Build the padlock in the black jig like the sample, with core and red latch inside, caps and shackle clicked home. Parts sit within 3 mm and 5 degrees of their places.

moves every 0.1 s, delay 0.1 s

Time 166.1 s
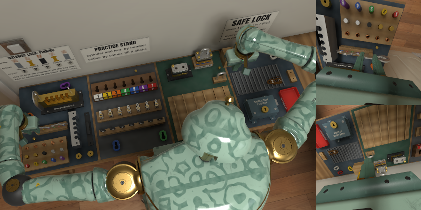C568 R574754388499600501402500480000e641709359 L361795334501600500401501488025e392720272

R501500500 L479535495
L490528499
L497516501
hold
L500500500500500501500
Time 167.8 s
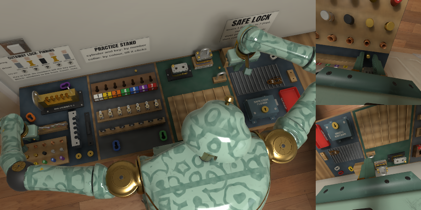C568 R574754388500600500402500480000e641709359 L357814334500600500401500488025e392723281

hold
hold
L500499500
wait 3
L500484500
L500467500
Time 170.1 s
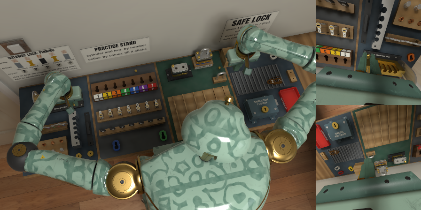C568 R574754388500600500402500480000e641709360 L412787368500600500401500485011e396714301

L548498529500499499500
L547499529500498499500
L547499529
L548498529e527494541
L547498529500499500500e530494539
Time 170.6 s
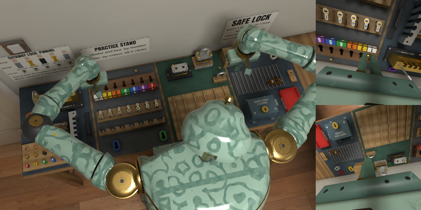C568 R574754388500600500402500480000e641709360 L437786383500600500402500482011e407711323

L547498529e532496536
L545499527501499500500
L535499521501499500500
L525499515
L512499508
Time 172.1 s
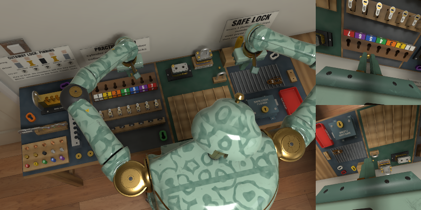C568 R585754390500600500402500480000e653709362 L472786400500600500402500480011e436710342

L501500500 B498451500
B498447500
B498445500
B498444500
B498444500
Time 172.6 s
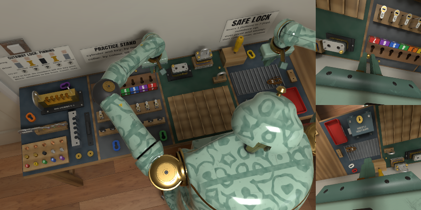C568 R612754395500600500402500480000e681709366 L499786405500600500402500480011e464710346

B498447499
B499451499
B499457500
B499463500
B499470500
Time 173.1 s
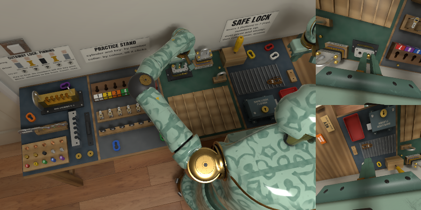C568 R638754399500600500402500480000e706709371 L526786409499600500402499480011e489710351

B499478500
B499488500
hold
hold
hold
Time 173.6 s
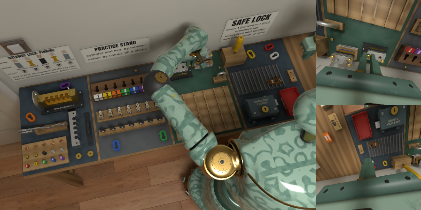C568 R646754400500600500402500480000e712709371 L533786411500600500402500480011e495710352

hold
hold
hold
hold
L497505509
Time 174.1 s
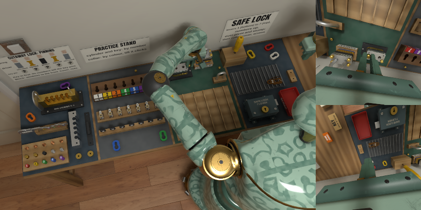C568 R646754400500600500402500480000e712709371 L533786411500600500402500480011e495710352

L494511519
L494513521
L495510518
L497505510
hold
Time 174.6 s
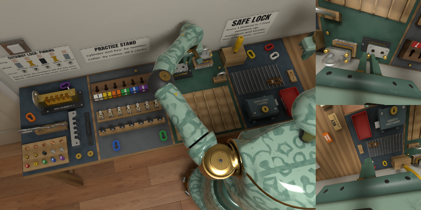C568 R646754400500600500402500480000e712709371 L531791419500600500402500480011e501716356

hold
hold
hold
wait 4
L499508500
L499515500
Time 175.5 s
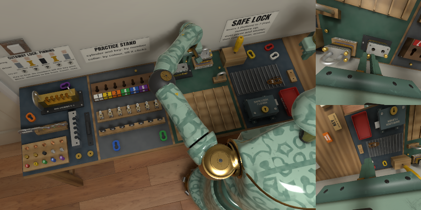C568 R646754400500600500402500480000e712709371 L531791419500600500402500480011e501717356

L499515500
L499509499
L500504499
hold
hold
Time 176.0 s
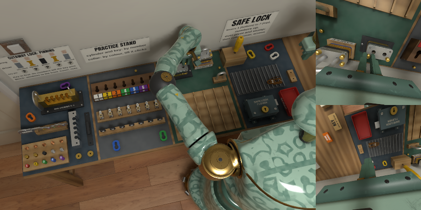C568 R646754400500600500402500480000e712709371 L530797419500600500402500480011e501720356

hold
L500500499
L500501499500500500510
L500501500500500500509
hold
hold
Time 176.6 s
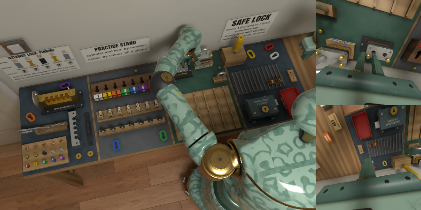C568 R646754400500600500402500480000e712709371 L530798419500600500402500480020e501720356

L500499499
L500494499
L499489500
L500490500500500499500
hold
hold
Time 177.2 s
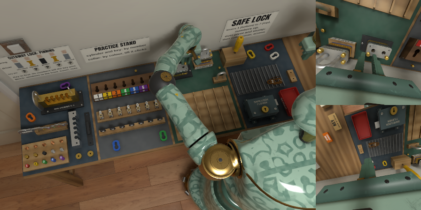C568 R646754400500600500402500480000e712709371 L530794420500600500402501480020e500718356

L500500499500500500480
hold
hold
hold
L500500500
L500503500
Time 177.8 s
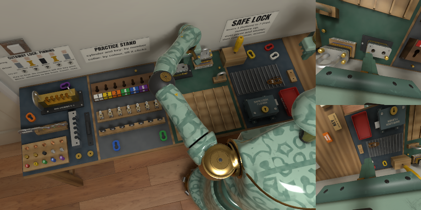C568 R646754400500600500402500480000e712709371 L530795419501600500402501480000e500718356

L500505499
L500504499
hold
hold
L500504500
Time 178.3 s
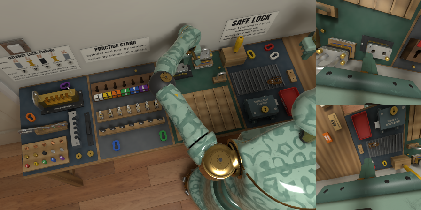C568 R646754400500600500402500480000e712709371 L530796419501600500402501480000e501719356

L500507500
L500509499
L500512499
L500515499
L500517499
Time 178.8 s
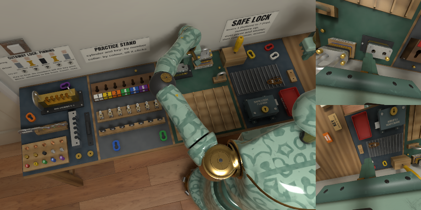C568 R646754400500600501402500480000e712709371 L530796419500600501402501480000e501720356

hold
hold
L500505499
L498493499
L492478499500500500500
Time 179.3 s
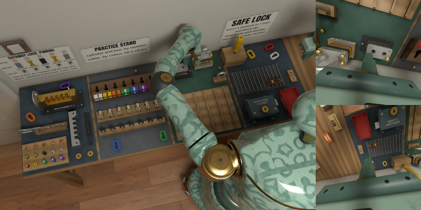C568 R646754401500600500402500480000e712709371 L530796420500600500402500480000e500719356

L483468498502500501500
L466478498504500501500e480486485
L452495499506500501525e474495479
L445506500507500501500
L445509499507500501500
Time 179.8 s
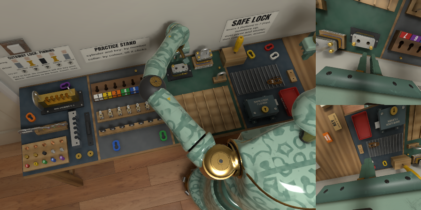C568 R646754401500600500402500480000e712709371 L511788419499600508402500480025e489715348

L446510498507499502500
L445509498507499502500
L445509499507500502500
L446511499507500502500
L452520499506500501500
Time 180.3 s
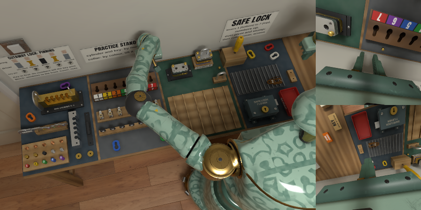C568 R646754400500600500402500480000e712709371 L481794419496598521402500480025e480721337

L461528499505500501500
L477531499e502515500
L490527500502500501500
L498516500
hold
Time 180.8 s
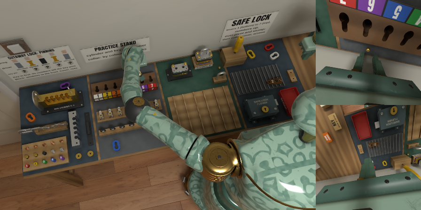C568 R646754400500600500402500480000e712709371 L470807419495597525402500480025e480729337

hold
hold
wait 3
L502507501
L502513502
L502515501
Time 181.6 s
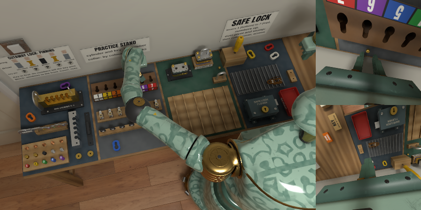C568 R646754400500600500402500480000e712709371 L470809419495597525402500480025e481731338

L501512500
L500506499
L500502499
hold
hold
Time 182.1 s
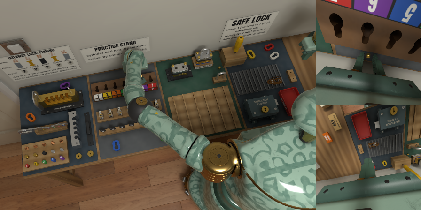C568 R646754400500600500402500480000e712709371 L470814419495597526402500480025e482733338

L501499500500500500475
hold
hold
hold
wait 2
L500484499
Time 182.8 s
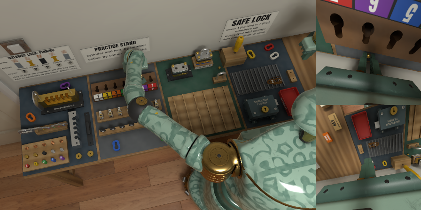C568 R646754400500600500402500480000e712709371 L471814419495597525402500480011e482733338

L502467499
L510457497
L522458495e490473490
L537469493
L549483491
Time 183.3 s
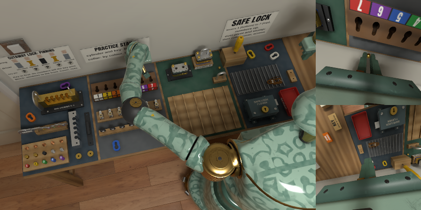C568 R646754400500600500402500480000e712709371 L479795417495596526402500480011e477721333

L555492490
L556495489
L555495489
L553495490e509489512
L543496492
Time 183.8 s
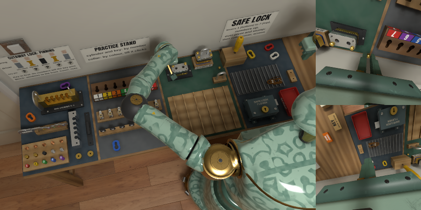C568 R646754400500600500402500480000e712709371 L508792412495596526402500480011e479716336

L532497494
L517498497
hold
hold
hold
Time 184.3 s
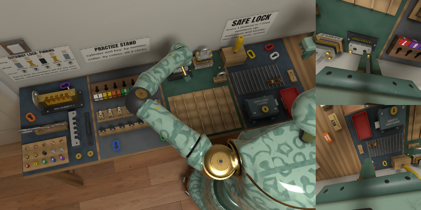C568 R646754400500600500402500480000e712709371 L517791411495597526402500480011e481715339

hold
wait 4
L500506499
L500512500
L501512500
L501508500
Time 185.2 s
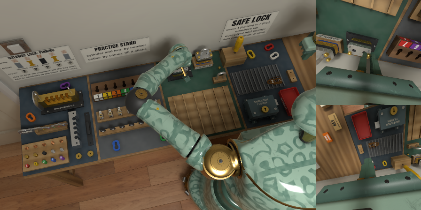C568 R646754400500600500402500480000e712709371 L517794411495597525402500480011e481717340

L500506499
L500504499
hold
hold
L500500500
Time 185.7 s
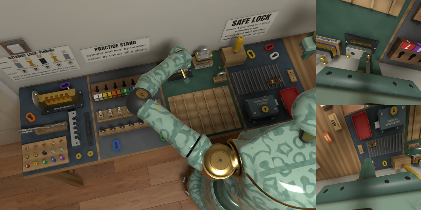C568 R646754400500600500402500480000e712709371 L517797411495597526402500480011e482718340

hold
hold
L500501499
L500502499499500500510
L500501500499500500509
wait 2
L500499499
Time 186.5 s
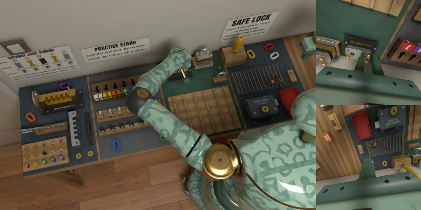C568 R646754400500600500402500480000e712709371 L517797411495597525402500480020e482718340

L500494499
L500490500498500500500
L500492500492500499500
L500496500487500497500
L500498500484500496500
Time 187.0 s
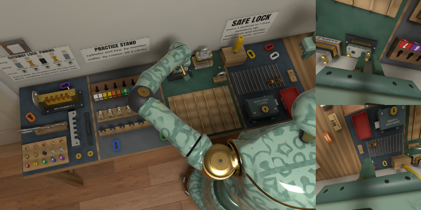C568 R646754400500600500402500480000e712709371 L517795411497599514402500480020e484716343

L501499499485500497500
L501499499491500498500
hold
hold
L500500500500500500480
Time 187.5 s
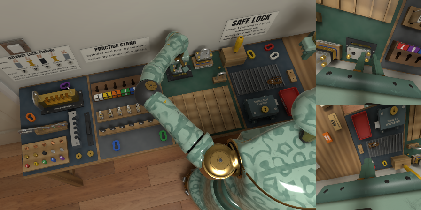C568 R646754400500600500402500480000e712709371 L517794411500600500402500480020e489717347

hold
hold
hold
L500500499
L500503499
L500506499
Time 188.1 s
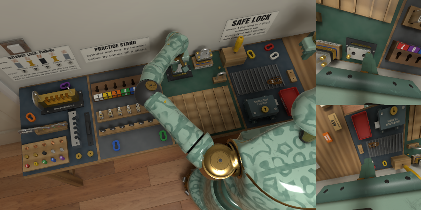C568 R646754400500600500402500480000e712709371 L517795411500600500402500480000e489717347

L500505500
hold
hold
hold
L500506499
L500510499
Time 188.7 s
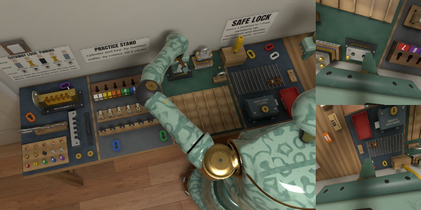C568 R646754400500600500402500480000e712709371 L517796411500600500402500480000e489718347

L500513499
L499516500
L499517500
hold
hold
L499505499
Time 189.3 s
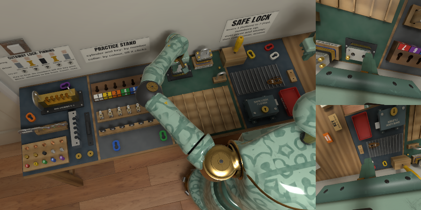C568 R646754400500600501402500480000e712709371 L517796411500600501402500480000e489719348

L501495500499501500500
L506488501500505500500
L513485502501510500500
L519489502500515500500
L523494504500518500500
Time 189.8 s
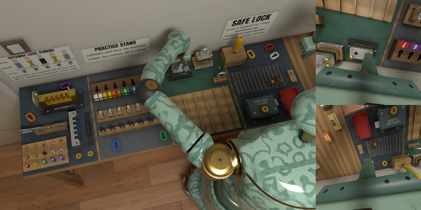C568 R646754400500600500402500480000e712709371 L521792411500600500400500490000e491717349

L524497505500519500500
L524497504500519500500e514498511
L524497504500519500500
L525497504500519500525
L524498504500518500500
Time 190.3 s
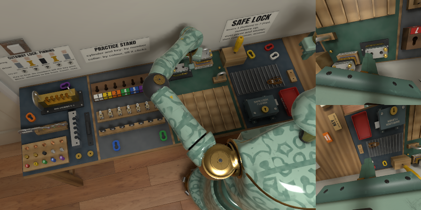C568 R646754400500600500402500480000e712709371 L533790414500600500403500525000e498717354

L523497505500518500500
L524497505501519500500
L524497504501519500500
L524497504500518500500
L524497504500518500500
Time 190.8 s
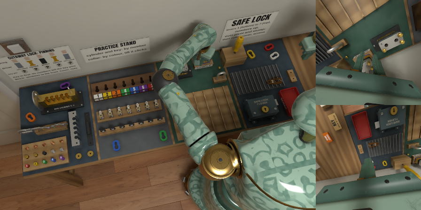C568 R646754400500600500402500480000e712709371 L546789417500600500418500557025e506718359

L524497504500519500500
L524497504500519500500
L524497504500519500500
L524497505501519500500
L523498504501519500500
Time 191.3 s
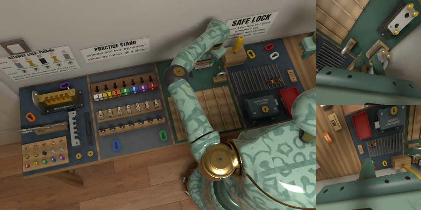C568 R646754400500600500402500480000e712709371 L558788419500600499440501580025e514720363

L522499504500518500500
L520502504500518500500
L518504503500518500500
L516509502501515500500
L514515502501510500500
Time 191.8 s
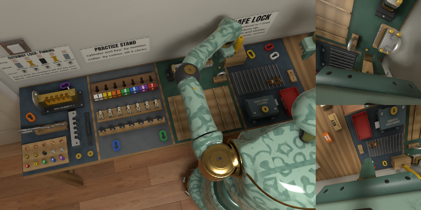C568 R646754400500600500402500480000e712709371 L570789421500600499474501596025e525724366

L511527502500505500500
L507538502
L504538501
L501530500e506514497
L500517499
